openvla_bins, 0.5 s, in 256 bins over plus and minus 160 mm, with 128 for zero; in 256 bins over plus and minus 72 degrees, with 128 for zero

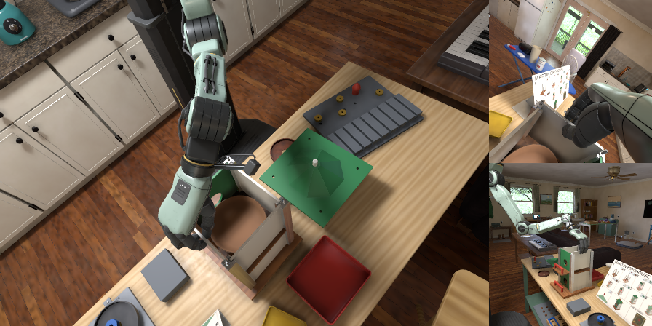R -91 157 625, 14 63 77, -62 66 -42, 0, tips 21 46 147, 29 66 150, 5 64 149, -16 66 145. Base. Camera 915, -18 -50 -85

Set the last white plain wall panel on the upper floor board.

130 134 138 128 128 128 0 127 116 132 129 135 131 128 135 131 128 128 128 128 128 128
